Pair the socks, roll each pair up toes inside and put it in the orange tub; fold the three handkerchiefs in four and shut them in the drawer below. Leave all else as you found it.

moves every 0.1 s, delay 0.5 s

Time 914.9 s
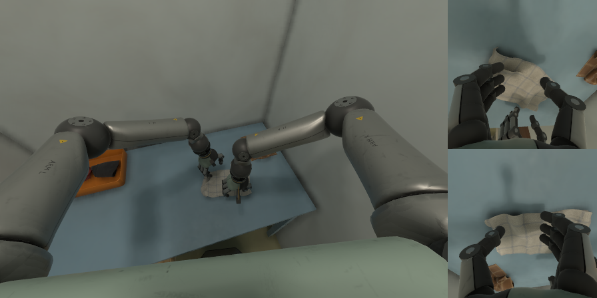C553 R516685331498600507400499495061t500460645i523539646m500539646r477539646e578570327 L490680358520597510580478555062t500541645i523461646m500461646r477461647e422574313 E494553

R487500497501500501500e487499502 L512505499497514506500
R489501498e490500501 L510506498497514506500
R491501499 L509506498498513506500
R495502501 L506504498499509504500
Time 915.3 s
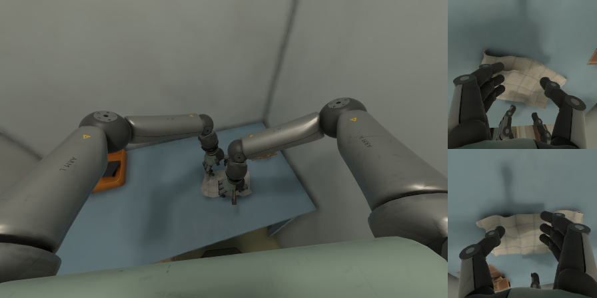C553 R511685330497600508400497495061t500460645i523539646m500539646r477539646e574571327 L495681359514599502592487537062t500541645i523461646m500461646r477461647e436572316 E494553

R498504502 L501502497499504502500
R499503501 L499501498500501501500
R499501500501500501500
hold
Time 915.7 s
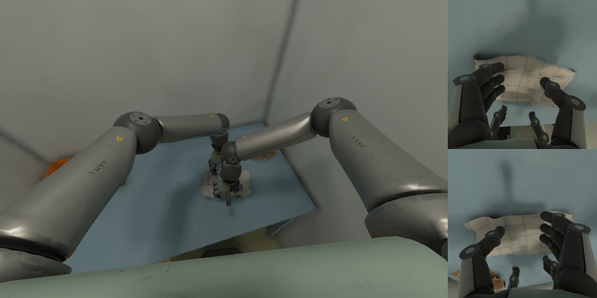C553 R506686329496600509400496495061t500460645i523539646m500539646r477539646e569572328 L501684359504600495598497517062t500541645i523461646m500461646r477461647e454573315 E494553

R500499499500500500500
hold
hold
hold
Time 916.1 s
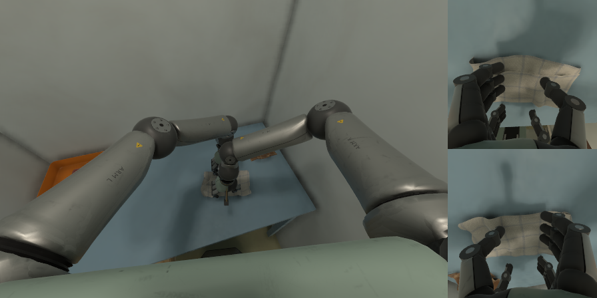C553 R504687330496600509400496495061t500460645i523539646m500539646r477539646e568573328 L502686359499600493600501508062t500541645i523461646m500461646r477461647e462575314 E494553

hold
hold
R499499498 L499498497
hold
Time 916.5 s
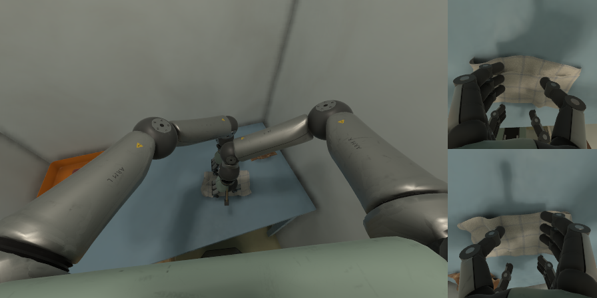C553 R504687331495599509400496495061t500460645i523539646m500539646r477539646e568573328 L502686359499600494600501509062t500541645i523461646m500461646r477461647e462575314 E494553

L498499498
hold
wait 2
Le503509498
Le502514496
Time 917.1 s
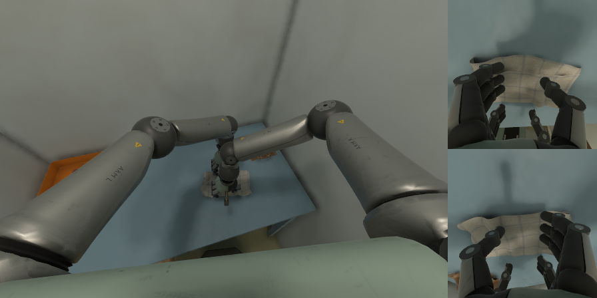C553 R504687330495599509400496495061t500460645i523539646m500539646r477539646e568573328 L502685359499600494600501509062t500541645i523461646m500461646r477461647e462574314 E494553

Le503514496
L499499499e505513495
Le505512495
Le505511495
R500500500 L499500497500501500500
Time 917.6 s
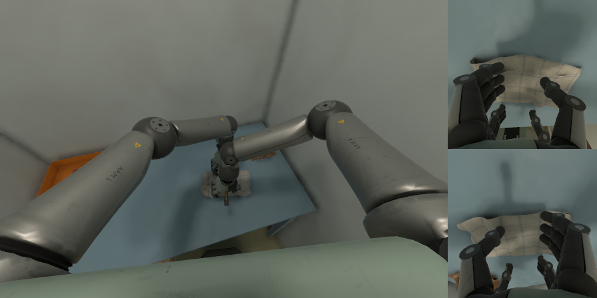C553 R504687330495599509400496495061t500460645i523539646m500539646r477539646e568573328 L502685359499600494600501508062t500541645i523461646m500461646r477461647e461575314 E494553

R500503500500499499500 L499503495499503501500
R501506500499499499500 L501505493499503501500
R502507501 L502507491500502501500
R503507502 L501508491
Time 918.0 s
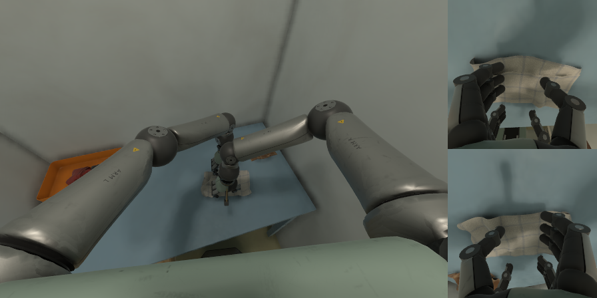C553 R504687330495599509400496495061t500460645i523539646m500539646r477539646e568573328 L502686359499600494600501509062t500541645i523461646m500461646r477461647e461581312 E494553

R503507502 L500509491e501510496
R502507501 L500509492e502510496
R500506500 L499508494e505508495
R500505499 L499505497e508506495
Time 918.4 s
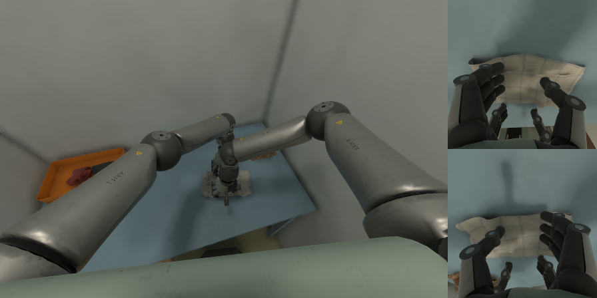C553 R504689331496600508400496494061t500460645i523539646m500539646r477539646e568574328 L502687358498600492600502505062t500541645i523461646m500461646r477461647e464583311 E494553

R500504499 L499504498e509505495
R499503499 L500503498
R499501499
hold
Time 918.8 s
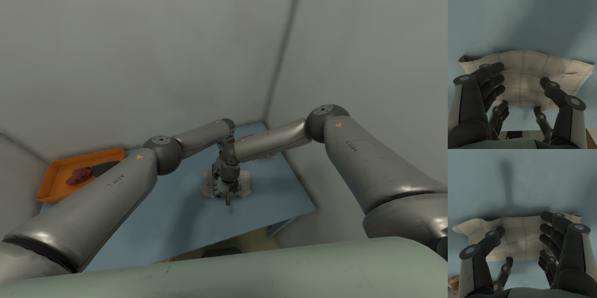C553 R506692332496600508400496494061t500460645i523539646m500539646r477539646e568576327 L503691355498600493600503505062t500541645i523461646m500461646r477461647e463587309 E494553

hold
hold
R500500499 L498499498
R500501498501501499500 L498501497
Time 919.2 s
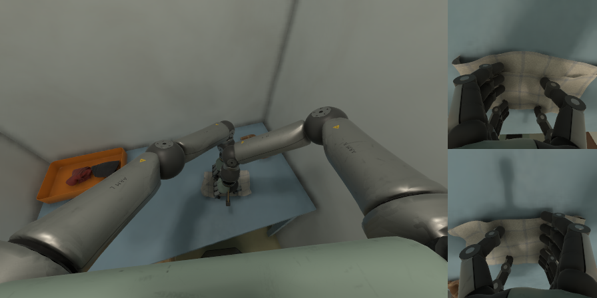C553 R506695332496600508400496494061t500460645i523539646m500539646r477539646e568577327 L503694355498600493600503505062t500541645i523461646m500461646r477461647e465589308 E494553

R500502498 L498503497
R499503498 L498503497
R499503499 L498502497
Li500500501
hold
R500502499
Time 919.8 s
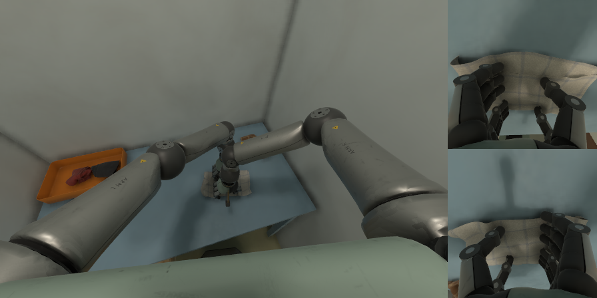C553 R506695332496600509400497495061t500460645i523539646m500539646r477539646e567578327 L503695355498600493600503505062t500541645i523461646m500461646r477461647e465589308 E494553

Rt500502500i500499500m500498500r500498500 Lt500498501i500502501m500502501r500502500
Rt500504500i500498500 Lt500496500m500502500
Rt500509499i500495500m500495500r500495500 L498501497t500491499i500504500m500504500r500504500
Rt500514498i500493499m500494499r500494499 Lt500486498i500507499m500506499r500506499
Rt500513498i500492499m500494499r500494499 Lt500487498i500508499m500507499r500507499
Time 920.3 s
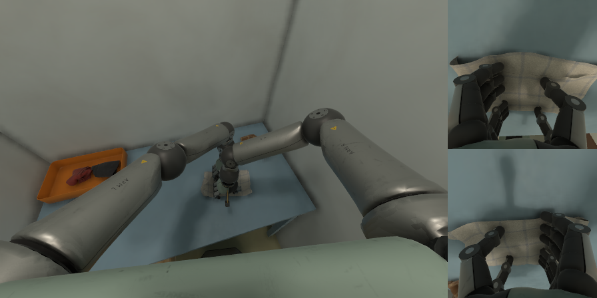C553 R506696332497600509400497495062t500459645i523538646m500539646r477539646e567578327 L503695355498600493600503505062t500541645i523461646m500461646r477461647e466589308 E494553

Rt500511499i500491500m500494500r500494500 Lt500490499i500508500m500507500r500507500
Ri500492500m500494500r500495500 Lt500493499i500508500m500506500r500506500
Rt500503500r500496500 Lt500496500
Ri500494500r500497500 L500501497t500498500m500503500r500503500
R501502499t500499501m500498500 Lt500502501i500502501m500501500r500501500
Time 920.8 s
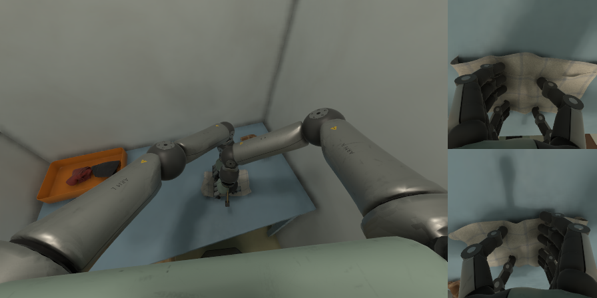C553 R506696332497600509400497495049t500467644i523536646m500534646r477534646e567578327 L503695355498600493600503505049t500532644i523464646m500465646r477466646e466589308 E494553

R501502499500500500500t500500501i500495500m500498500r500498500 Lt500505502i500500501m500500501r500500501
Rr500498500 Lt500506502i500501501
Rt500503500i500495500m500497500r500497500 Lt500502502m500501501r500501501
R501503499t500507499i500494500m500495500r500495500 L499502497499500500500i500499501m500501500r500501500
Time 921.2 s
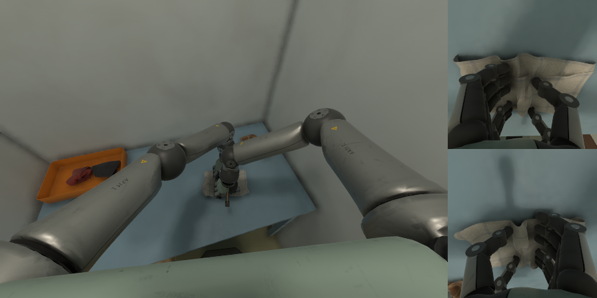C553 R505696332496600509400497495035t500475643i523531646m500528646r477528646e567578327 L503695355497600493600503505035t500525643i523471645m500472646r477472646e466589308 E494553

Rt500508498i500493499m500495499r500495499 Lt500496499i500502500m500503499r500503499
R501502499t500508498m500495499r500495499 Lt500491498i500505500m500505499r500505499
R502502499500499500500t500506498i500492499m500495499r500495499 L499501496t500489497i500507499m500506498r500507498
Rt500505499m500496500 Lm500505499
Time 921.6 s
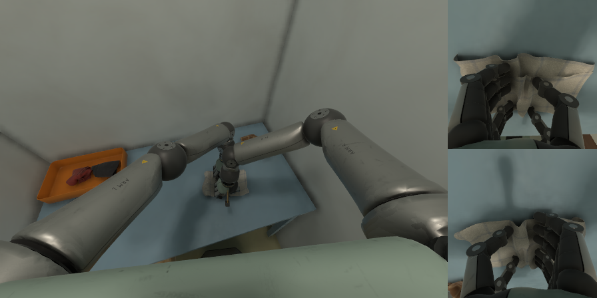C553 R505696332496600509400496495033t500475643i523527646m500526646r477526646e567579327 L503695355497600493600503505037t500526644i523471646m500472647r477472647e466589308 E494553

Ri500494500m500496500r500497500 L499501497500500500500t500493498i500506499m500505499r500505499
R501502499501500500500t500503500i500495500m500497500r500497500 Lt500495499i500505500m500504500r500504500
Rt500503500i500495501m500497500r500497500 Lt500496499m500504500
R502502499500500500500t500503500m500497500r500497500 L500501497499500501500t500496500i500504500m500503500r500503500
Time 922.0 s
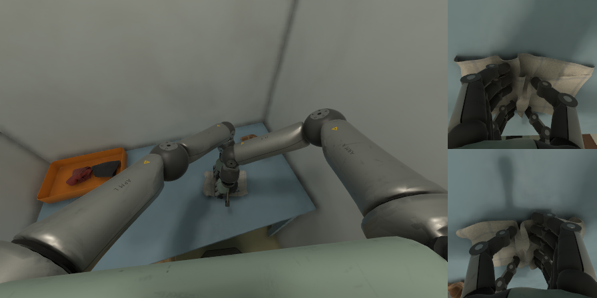C553 R505696332496600509400496495022t500482642i523523645m500521645r477521645e567579327 L503695355497600493600503505032t500524644i523471646m500474646r477475646e467589308 E494553

Rt500503500i500495500m500497500r500497500 L500501497t500496500i500504500m500503500r500503500
Rt500503500i500495500m500497500r500497500 Lm500503500r500503500
R502503499501500500500t500503500i500494500m500497500r500497500 Lt500497500i500503501m500503500r500503500
Rt500503500m500497500r500497500 L499501497500501500500t500496499i500503500m500504499r500503499
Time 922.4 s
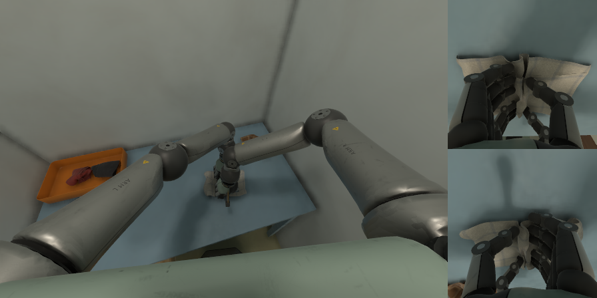C553 R505696332495599509400495495014t500486641i523519644m500517645r477517645e568579327 L503695355497600493600504505017t500515641i523478645m500480645r477481645e467589307 E494553

Rt500503499i500495500m500496499r500497500 Li500503500m500504499r500503499
R503502499500499500500t500503499i500494499 Lt500496499i500503500m500504499r500503499
Rt500503499m500496499r500498499 L499501497499500501500
Rt500503499 Lr500502500
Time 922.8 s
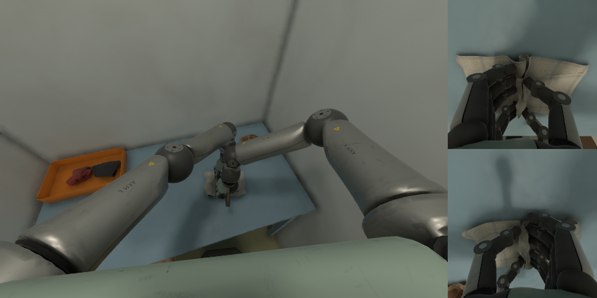C553 R505696332494599508400494495008t500489641i523516645m500514645r477514645e568579327 L503696355495600493600505505010t500511642i523482644m500483645r477485645e471589306 E494553

R501502499501500500500i500497500r500498499 Lt500496499i500501501m500505499r500502500
Rr500498500 Li500502500
R498500500 L502502494t500496499r500502500
Rt500503500 L502502494m500506499
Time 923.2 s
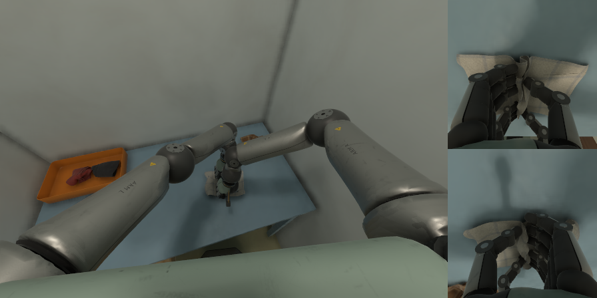C553 R506696332493599508400493494003t500491641i523512645m500512645r477511645e570579327 L503696355495600493600506504009t500510642i523485644m500484645r477487645e472589306 E494553

Lr500502500
R497500500i500498501 Lt500495498i500502500m500506499r500502500
Ri500497501m500495499r500497499
Rt500503499
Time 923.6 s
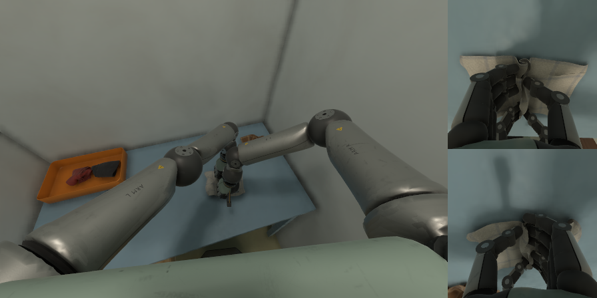C553 R506696332492599508400493495002t500492641i523510644m500512645r477510645e571579327 L502695356493600493600507505008t500510642i523486644m500484646r477488645e477589304 E494553

Rr500496499 Lm500506498r500502499
Lt500494498m500507498e497502500
Ri500497500
hold
Rt500504499m500495499 Li500501500
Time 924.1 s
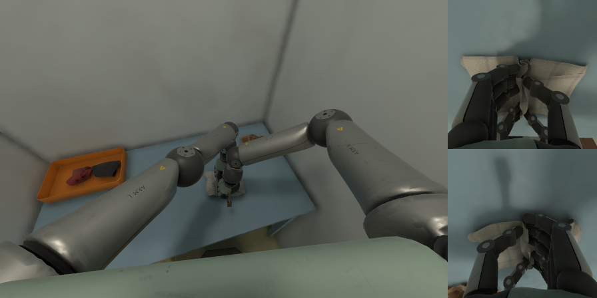C553 R507696332493599508400493495002t500493642i523510644m500512646r477511645e571579327 L502695356494600493600507505008t500510642i523487645m500484646r477489645e478589304 E494553

hold
hold
R497499500502497500500r500496499 L501503491500499499500r500502499
R497497500503495500500 L500500491500497497500
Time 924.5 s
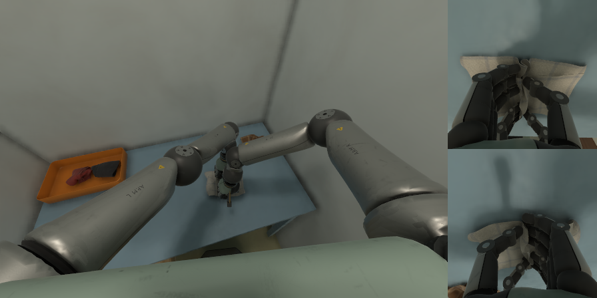C553 R507696332493599508400493495001t500493642i523509644m500512646r477510645e571579326 L502695356494600493600507505007t500509642i523488645m500484646r477490645e477589304 E494553

R499496498503494500500t500504498i500498500m500494498r500496499 L497496495501494494500r500502500
R499492498504492500500t500505498m500493498 L495493496502492493500i500501500
R500489497504490499500i500498500 L494489495502490493500e453507504
R500486497504489499500 L494486495502489493500t500495498m500507498
R501484497503489498500 L493484495502489494500r500502499
R502484497502490497500r500498499 L492483495501489495500t500495498
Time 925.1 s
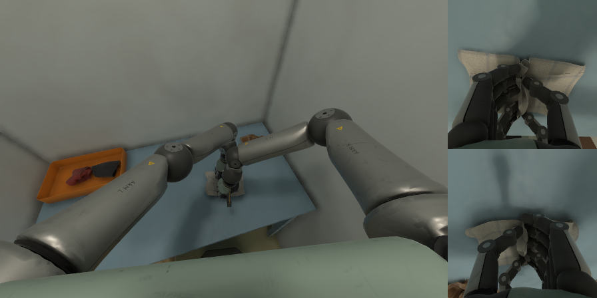C553 R505695332492599510401493492001t500493642i523507644m500512646r477509645e570578327 L503695355494600493600506506007t500509642i523488644m500484646r477490645e468589307 E494553

R501484498502490498500t500505498 L492483495501489495500i500501500m500507498
R501483499502489498500 L492483496501489495500
R502484499502489497500m500492498e495484503 L491484496501488496500
R501487499502489496500i500499500r500498500 L492486495501488497500t500494498
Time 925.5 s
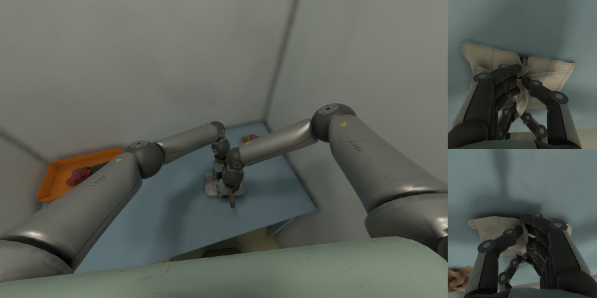C553 R506691331491599514403494477001t500493642i523505644m500512647r477507645e572574327 L501691353506600496598495521006t500508642i523489644m500485646r477491645e447591309 E494553

R501492499501493497500 L495492496501493499500
R500497499m500492497 L498498498500498500500r500502500
Rt500506498r500497499 Li500501500m500506498
L501499500
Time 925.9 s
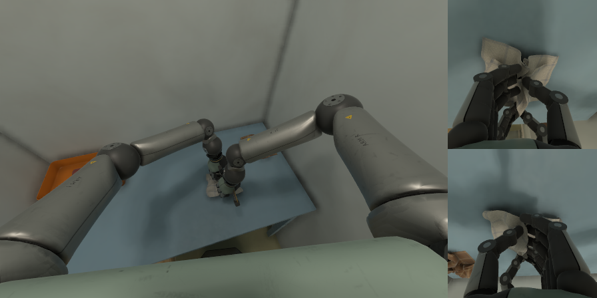C553 R507684331492598516408499461001t500494642i523505644m500512647r477507645e572569328 L498684351514599500592487537005t500508642i523490644m500485646r477491645e432592308 E494553

hold
Ri500499500 Lt500495498i500501500
Rm500491497
Rt500506497 L501500499
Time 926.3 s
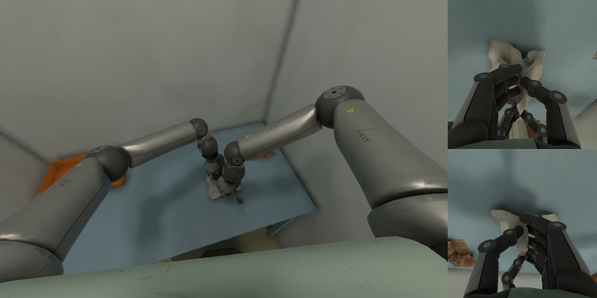C553 R507681331494598517412503452000t500494642i523504644m500512647r477506645e570565329 L496681350516599503587484547001t500506642i523490644m500487646r477492644e427593307 E494553

Lm500507498r500502499
hold
Li500501500
Lr500502500
